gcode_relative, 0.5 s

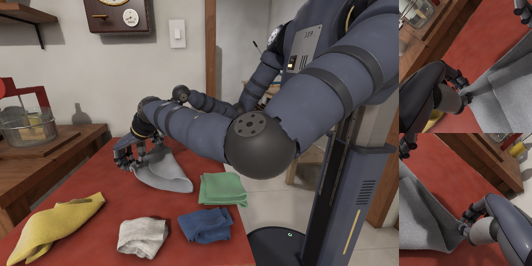R 581 -169 861, 1 -1 -100, 100 1 1, 0, tips 17 44 122, 21 59 126, 4 56 124, -13 53 122, -28 55 109. L 622 20 860, 1 0 -100, -90 43 0, 2, tips 17 -42 122, 21 -60 125, 4 -59 125, -13 -55 122, -28 -56 110. Base. Camera 417 548 1161, -1 -94 -35, -100 2 -3

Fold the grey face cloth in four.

T1 G91 G1 X11.5 Y9.6 Z68.9 A0.0 B-7.5 C4.4 S0.0
T1 M100 (thumb) 0.8 1.2 -0.6
T1 M100 (middle) 0.6 -1.3 -0.8
T1 M100 (ring) 0.0 -1.2 0.0
T1 M100 (little) -0.1 -0.9 0.0
T2 G91 G1 X-2.3 Y12.9 Z68.8 A-3.2 B-6.8 C4.8 S0.0
